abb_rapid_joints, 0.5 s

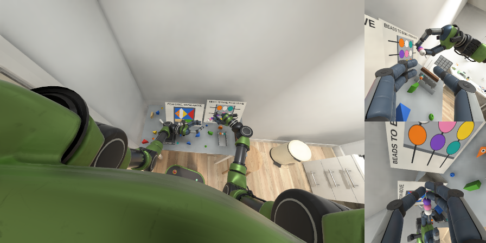R joints 3 -3 91 86 -56 93, 564 -73 181, 41 59 -70, -45 -54 -71, 0, tips 0 -7 146, 12 8 147, -12 8 147. L joints 2 0 58 103 -103 -10, 469 12 164, 57 -82 3, -74 -50 45, 32, tips 0 25 146, 12 -24 147, -12 -24 147. Torso joints 813. Base. Camera 91 20 957, 41 14 -90, 32 -95 0
T_ROB_R: MoveAbsJ [3.5,-2.8,90.6,86.2,-56.4,92.9], vmax, fine, tool0;
T_ROB_R: g_MoveTo 0.0;
T_ROB_R: Set_thumb [0.0,-7.4,146.2];
T_ROB_R: Set_index [11.5,7.9,147.0];
T_ROB_R: Set_middle [-11.5,8.2,146.9];
T_ROB_L: MoveAbsJ [1.8,0.5,57.6,103.4,-102.6,-9.9], vmax, fine, tool0;
T_ROB_L: g_MoveTo 31.8;
T_ROB_L: Set_thumb [0.0,25.0,145.6];
T_ROB_L: Set_index [11.5,-23.9,146.9];
T_ROB_L: Set_middle [-11.5,-23.9,146.9];
Set_torso [812.6];
Set_base [0.0,0.0,0.0];

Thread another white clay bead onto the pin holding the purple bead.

T_ROB_R: MoveAbsJ [3.0,10.3,81.7,63.8,-87.9,96.3], vmax, fine, tool0;
T_ROB_R: Set_thumb [0.0,-2.0,144.2];
T_ROB_R: Set_index [11.5,3.4,145.4];
T_ROB_R: Set_middle [-11.5,3.2,145.0];
T_ROB_L: MoveAbsJ [4.0,7.2,54.7,65.1,-108.3,-44.9], vmax, fine, tool0;
T_ROB_L: g_MoveTo 31.6;
T_ROB_L: Set_thumb [0.0,25.0,145.5];
T_ROB_L: Set_index [11.5,-23.5,146.8];
T_ROB_L: Set_middle [-11.5,-24.0,146.9];
